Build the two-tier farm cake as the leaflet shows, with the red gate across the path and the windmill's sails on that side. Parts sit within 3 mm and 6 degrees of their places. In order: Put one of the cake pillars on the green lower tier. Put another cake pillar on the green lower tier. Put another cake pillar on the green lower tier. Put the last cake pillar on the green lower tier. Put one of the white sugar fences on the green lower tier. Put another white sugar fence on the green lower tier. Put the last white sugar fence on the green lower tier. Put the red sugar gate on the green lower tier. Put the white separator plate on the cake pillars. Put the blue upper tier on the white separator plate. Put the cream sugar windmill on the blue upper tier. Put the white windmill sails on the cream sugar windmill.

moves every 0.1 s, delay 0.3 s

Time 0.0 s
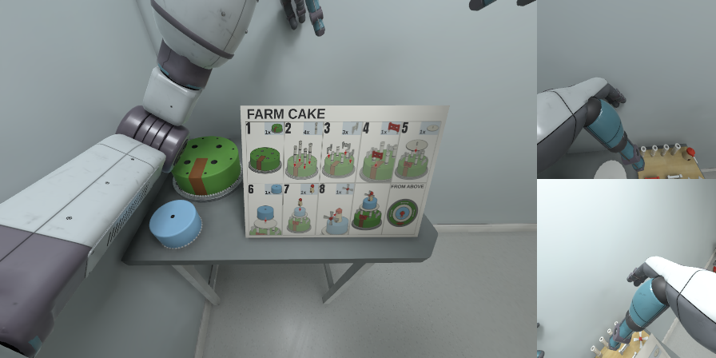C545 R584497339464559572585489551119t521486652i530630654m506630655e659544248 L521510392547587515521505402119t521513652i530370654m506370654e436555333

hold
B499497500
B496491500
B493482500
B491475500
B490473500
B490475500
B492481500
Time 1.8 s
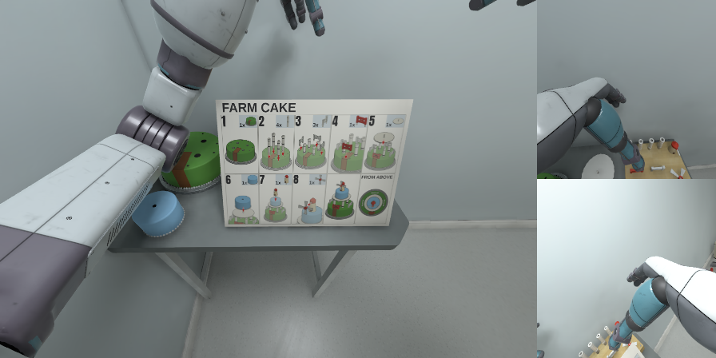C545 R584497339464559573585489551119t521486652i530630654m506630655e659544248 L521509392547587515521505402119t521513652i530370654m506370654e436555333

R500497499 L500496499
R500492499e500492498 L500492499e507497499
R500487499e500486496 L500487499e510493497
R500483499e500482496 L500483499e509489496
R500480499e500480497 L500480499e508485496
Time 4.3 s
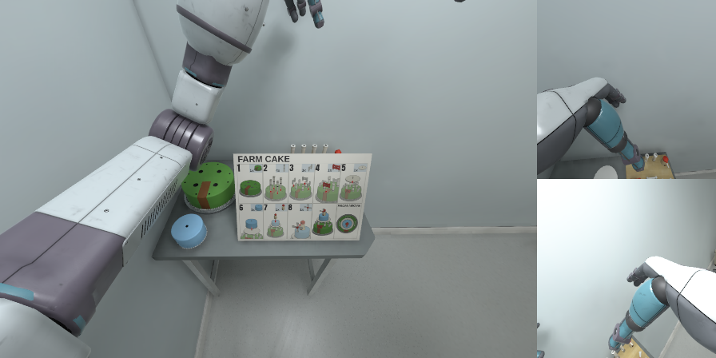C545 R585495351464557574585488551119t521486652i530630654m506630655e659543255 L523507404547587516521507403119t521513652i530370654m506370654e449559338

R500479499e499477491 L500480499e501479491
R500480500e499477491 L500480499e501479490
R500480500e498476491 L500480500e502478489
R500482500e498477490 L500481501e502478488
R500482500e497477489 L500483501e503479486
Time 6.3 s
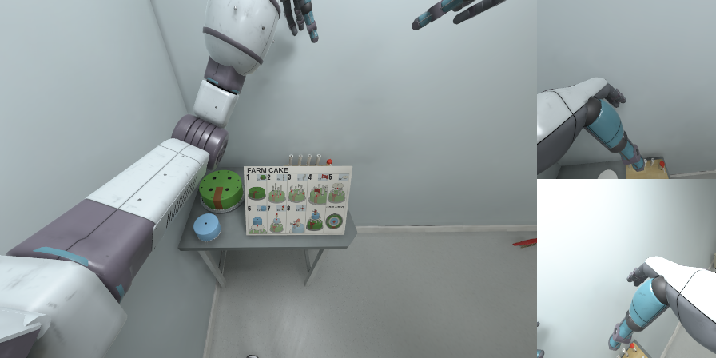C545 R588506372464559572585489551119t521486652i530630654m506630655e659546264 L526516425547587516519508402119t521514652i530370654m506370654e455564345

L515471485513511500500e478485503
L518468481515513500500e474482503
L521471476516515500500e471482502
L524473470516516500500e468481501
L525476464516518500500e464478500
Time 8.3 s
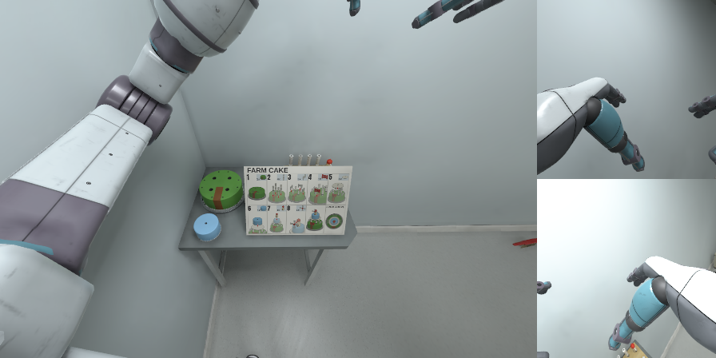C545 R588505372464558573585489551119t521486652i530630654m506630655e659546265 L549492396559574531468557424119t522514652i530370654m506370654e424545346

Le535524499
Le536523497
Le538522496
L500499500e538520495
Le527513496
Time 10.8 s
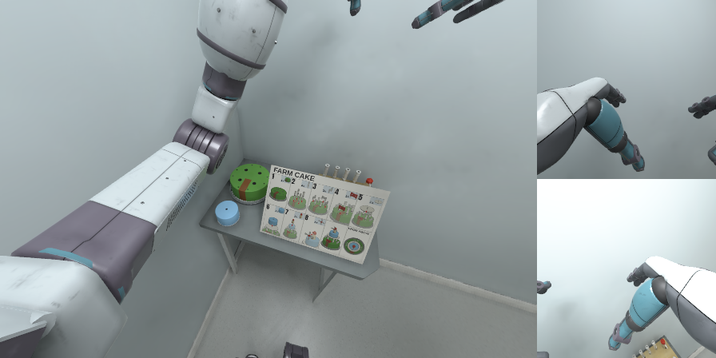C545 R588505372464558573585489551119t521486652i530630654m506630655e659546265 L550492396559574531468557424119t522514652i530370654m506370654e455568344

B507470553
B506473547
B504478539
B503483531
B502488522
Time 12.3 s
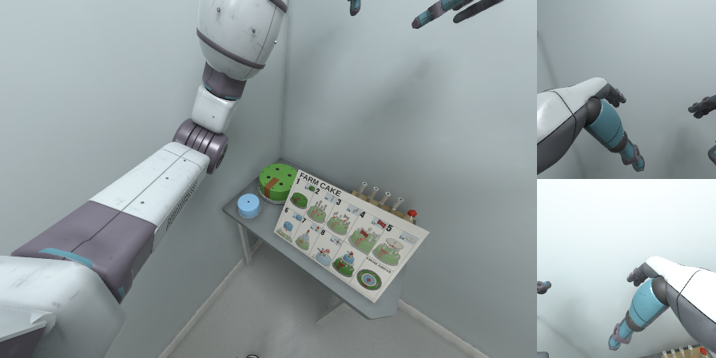C545 R588505372464558573585489551119t521486652i530630654m506630655e659546264 L550492396559574531468557424119t522514652i530370654m506370654e455568344

Ri493500499m502439452
Rm502463450
Rm502486471
Rm501496490
Rm500498493
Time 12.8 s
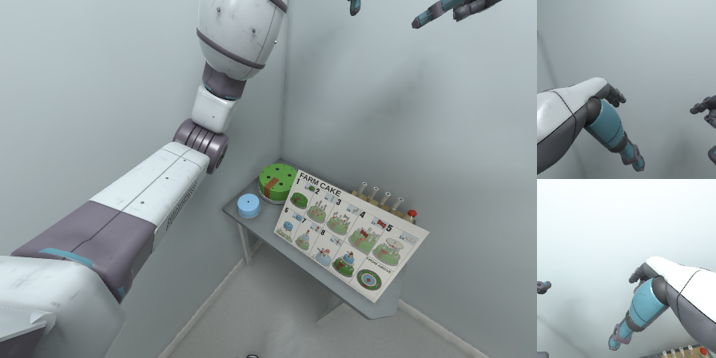C545 R588505372464558573585489551089t521486652i523629653m507562616e659546265 L550492396559574531468557424119t522514652i530370654m506370654e455568344

hold
hold
Re503491494
Re506483488
Re506480486
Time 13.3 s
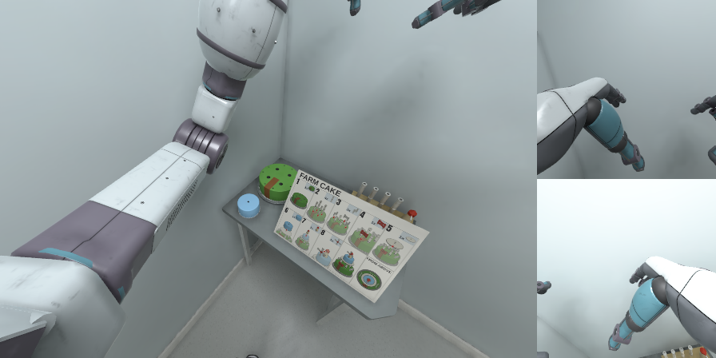C545 R588505372464558573585489551085t521486652i522629653m508555594e659546264 L550492396559574531468557424119t522514652i530370654m506370654e455568344

Re505482486
Re504482487
Re504482487
Re504484488
R500499500e503484489
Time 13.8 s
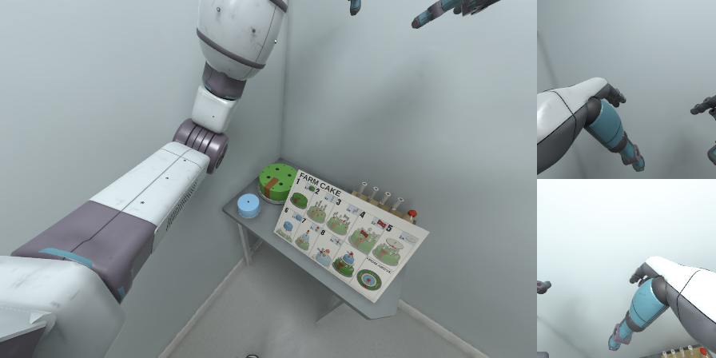C545 R588505372464558573585489551085t521486652i522629653m508554593e661537258 L550492396559574531468557424119t522514652i530370654m506370654e455567344

Re502484489
Re502485490
Re502485490
Re501486491
Re501485490
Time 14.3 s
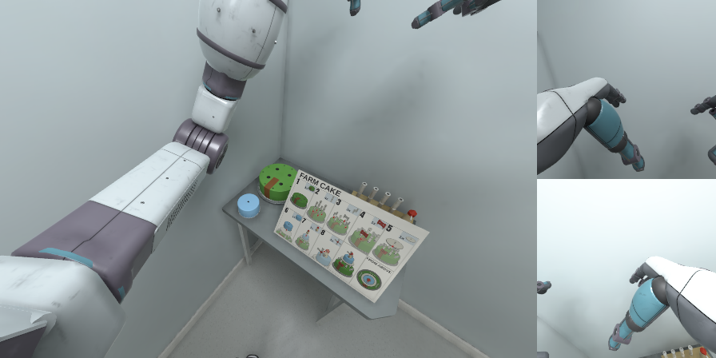C545 R588505372464558573585489551085t521486652i522629653m508554593e663528252 L550492396559574531468557424119t522514652i530370654m506370654e455567344

Re501486490
Re500487492
Re500486491
Re500486491
Re499487493
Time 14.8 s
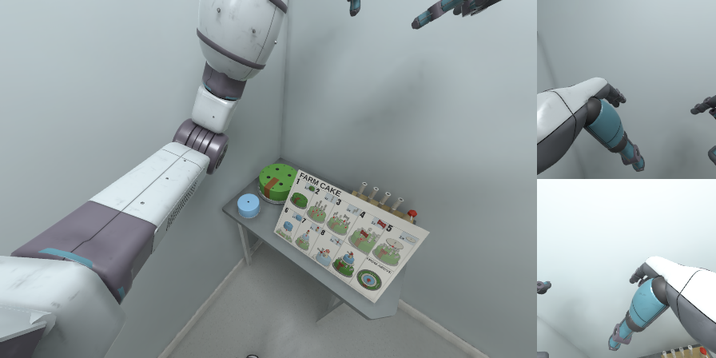C545 R588505372464558573585489551085t521486652i522629653m508554593e663521247 L550492396559574531468557424119t522514652i530370654m506370654e455568344

hold
hold
hold
hold
hold
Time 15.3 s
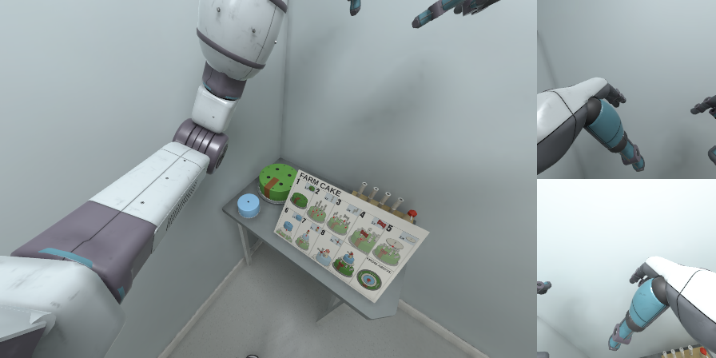C545 R588505372464559573585489551085t521486652i522629653m508554593e663516244 L550492396559574531468557424119t522514652i530370654m506370654e455567344

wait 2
R500505500499498498500
R499512500498496495500t500502500i500491502
R499519500497494493500t500505501i500488502
R499525501497493492500t500508501i500487501
R499532502496492490500t500509501i500489500e503507494
R499539504495490488500t500510500i500490500e502508496
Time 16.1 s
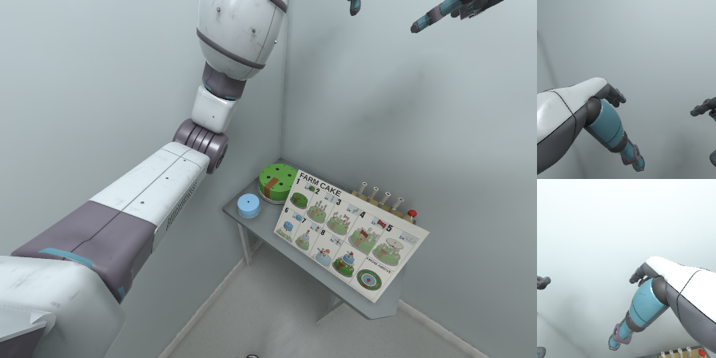C545 R587508372464561571583487554083t522487652i522627653m508554593e663517244 L550492396559574531468557424119t522514652i530370654m506370654e455568344

R499541505495490488500t500510500i500490500e503509496
R500544506495490488500t500510500i500490500
R501545507495490488500t500510500i500489500
R502546507495490488500t500511500i500489500
R503547507494490488500t499511500i500489500
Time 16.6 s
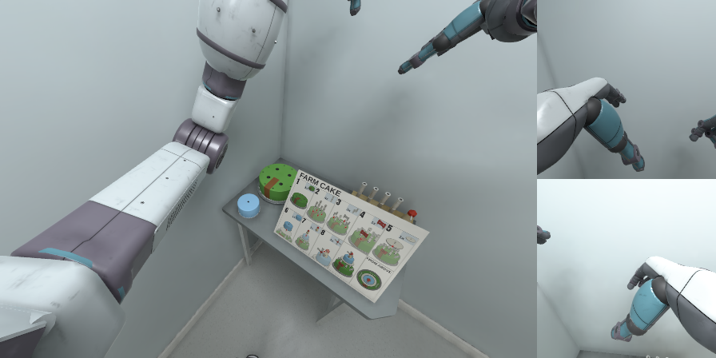C545 R587528373467574559568476569056t522503653i522605654m508554593e665522242 L550492396559574531468557424119t522514652i530370654m506370654e455568344

R503546507495490488500t500511500i501490500e500507502
R504547508495490488500t500510500i500496500e500506503
R505547508495490488500t500510500i500496500e500506504
R506549508495490488500t500510500i500497500e499508507
R506546509495490488500t501504499i501493499m500500499e500507506
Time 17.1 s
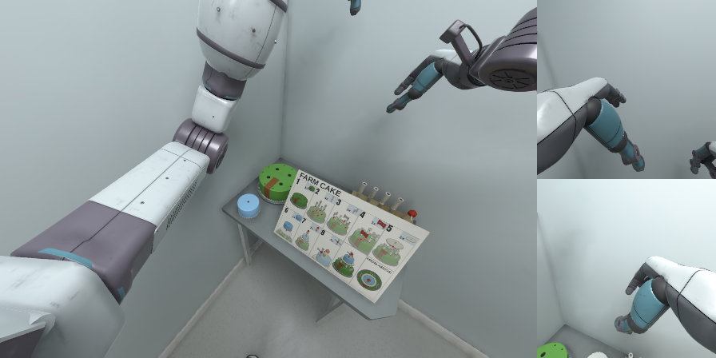C545 R588551376475585547550470581033t521518653i522590655m508554593e665527243 L550492396559574531468557424119t522514652i530370654m506370654e455568344

R507546508495490488500t500499500i500499500m501500500e499506507
R508547508495489488500t500501500i500500501e498506509
R509546508495489488500t500504500i500497500
R509546508496490488500t501515497i502485496m500500497
R510546508496490488500t500501500i500501500m499500500
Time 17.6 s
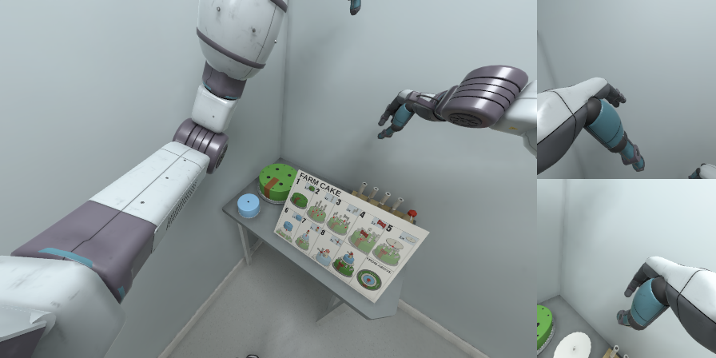C545 R592579380489594533524470592021t522528653i523584654m509554593e665531247 L550492396559574531468557424119t522514652i530370654m506370654e455568344

R510546508495490488500e496504514
R511544508495490488500e495502515
R511544508496490488500e494504516
R511544508496490488500e494505517
R512544507495490488500e493505518
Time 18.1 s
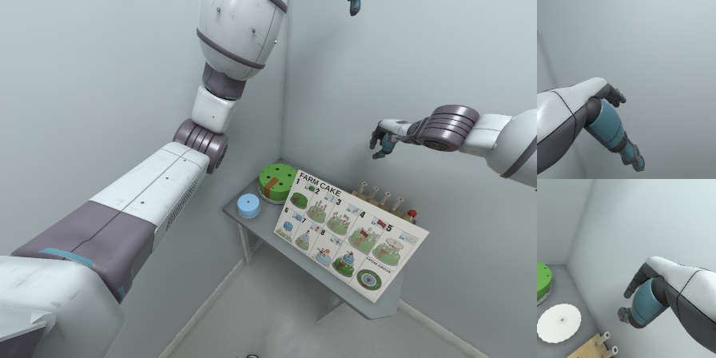C545 R598604384505597524499476597016t522532653i523584655m508554592e662534255 L550492396559574531468557424119t522514652i530370654m506370654e455567344

R512541506495490488500e493505518
R511536506496490489500e493503516
R508532504496491491500
R506525503497493492500
R504519502498496495500
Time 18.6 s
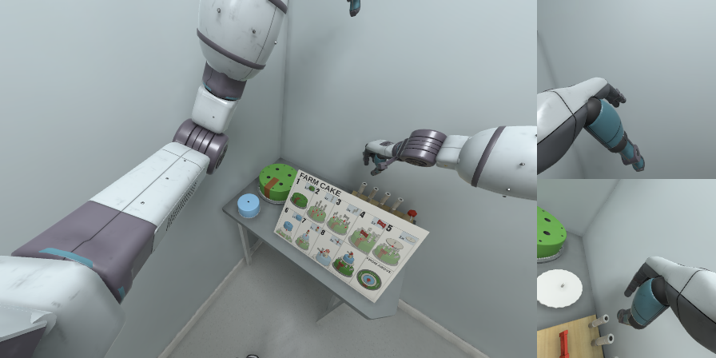C545 R605624388521596519478486597018t522531653i523585655m508554593e660536262 L550492396559574531468557424119t522514652i530370654m506370654e455567344

R503516500
R501509501500500499500
R500504501
R500501500
hold
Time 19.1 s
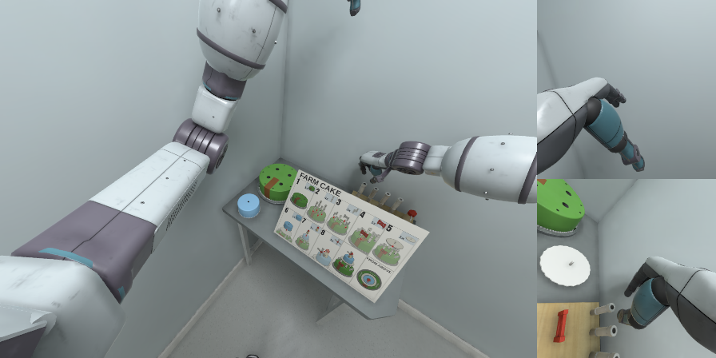C545 R608638389530594517467494594018t522531653i523585655m508554593e657538268 L550492396559574531468557424119t522514652i530370654m506370654e455568344

hold
hold
R500508499
R500516499
R501524498
R501526498
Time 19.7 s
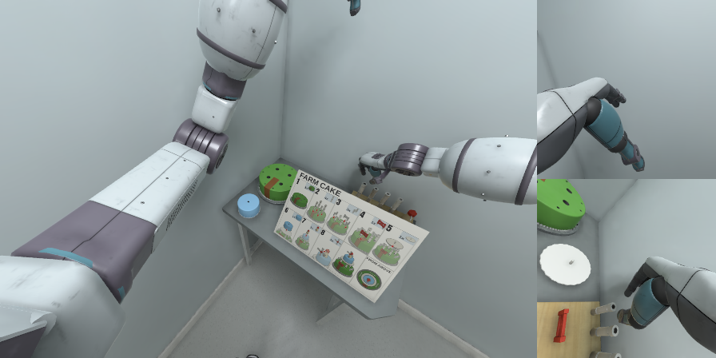C545 R608639389530594517467494594018t522531653i523585655m508554593e657539268 L550492396559574531468557424119t522514652i530370654m506370654e455568344

R501527498
R500523500t500501500i500498500
R500517500t500504500i500495500e497507505
R500512500t500508500i501491500
R500507500t500510500i501490500
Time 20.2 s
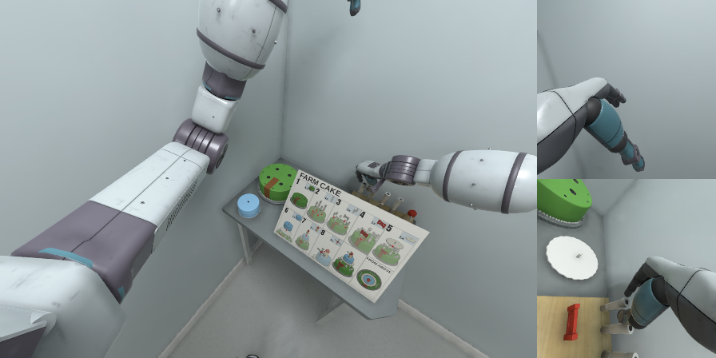C545 R608650388530594516467494594018t522531653i523585655m508554593e656545270 L550492396559574531468557424119t522514652i530370654m506370654e455568344

Rt500510500i501494500
Rt500503500i501495500
Rt500501499i500495498
Rt501507497i502488496m500500497
Rt502515495i503484494m500499496
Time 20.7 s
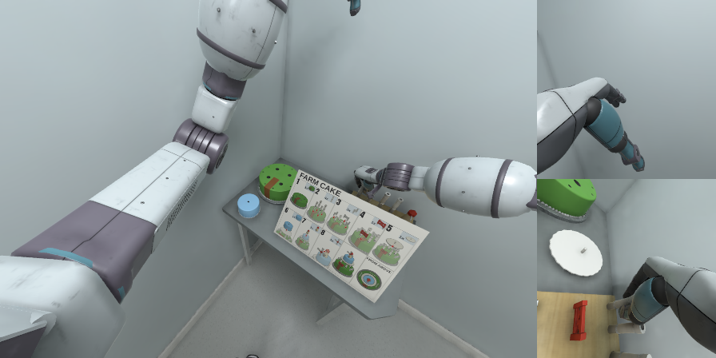C545 R608656388530594517467494594004t521541653i524576656m508554593e655547272 L550492396559574531468557424119t522514652i530370654m506370654e455568344

Rt502517495m500500496
Rt502517495i502484495m501500496
R500499500m501500496
R500494500m500500496
R500489500m500500496
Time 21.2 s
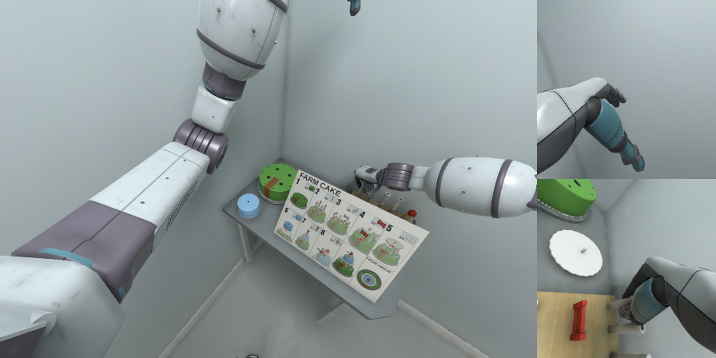C545 R608656388530594517467494594002t521540653i525573654m508554588e655547272 L550492396559574531468557424119t522514652i530370654m506370654e455568344

R500484500
R499481500m500500496
R494477502
R486476504
R473476509m500502498
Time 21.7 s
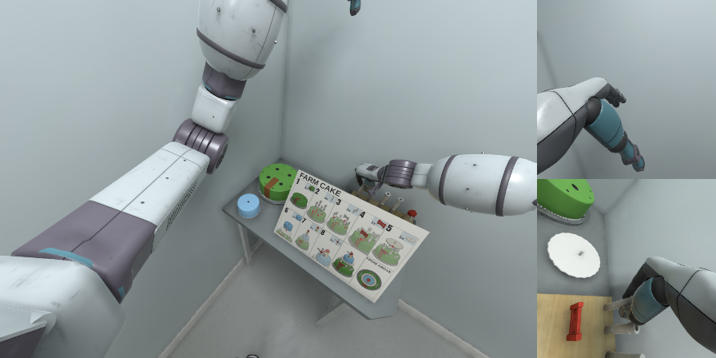C545 R608652388530594517467494594003t521540653i524572655m509554583e656545271 L550492396559574531468557424119t522514652i530370654m506370654e455568344

R461479514e486489524
R452482517e481490531
R450484518e478492533
R449487518e476495534
R449487518e473495535
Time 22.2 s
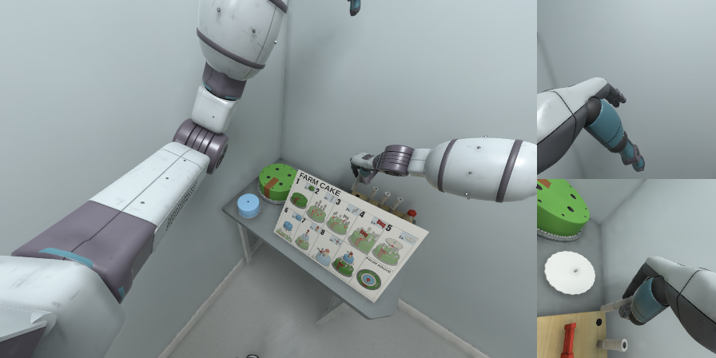C545 R595639393530594517467494594003t521540653i524572655m509556579e651539279 L550492396559574531468557424119t522514652i530370654m506370654e455568344

R448489517e471496535
R448489518e469497534
R448492518e467498533
R447492518e465499532
R447493518t504517495e464499531
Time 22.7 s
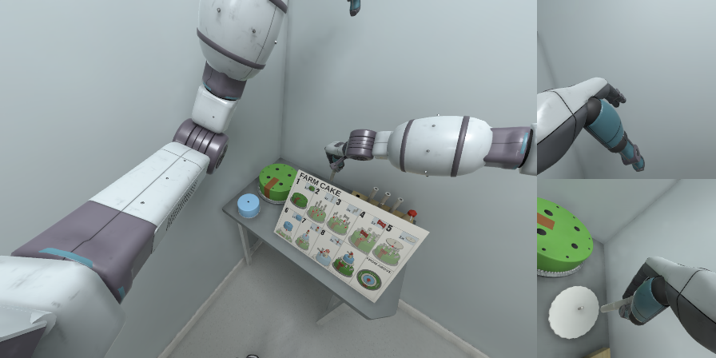C545 R568632402530594517467494594004t521540653i524572655m509556578e636537297 L550492396559574531468557424119t522514652i530370654m506370654e455567344

R448495518e462500530
R448496518
R447496518
R448499517
R450501516
